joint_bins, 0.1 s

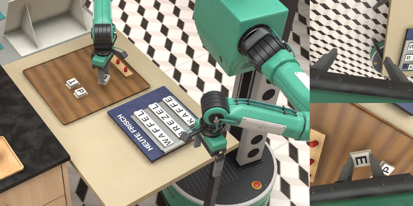R joints 79 36 -83 108 -99 92 -67, 544 -126 68, 1 0 -100, 67 74 1, 37. L joints 141 84 -123 107 100 -106 23, 453 530 252, -1 0 -100, 0 -100 0, 110. Torso joints 583. Base. Camera 1032 1350 1421, -32 -65 -69, -91 40 4

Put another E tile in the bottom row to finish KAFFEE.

127 122 128 138 127 130 159 65 128 128 128 128 128 128 128 255 128 128 128 128
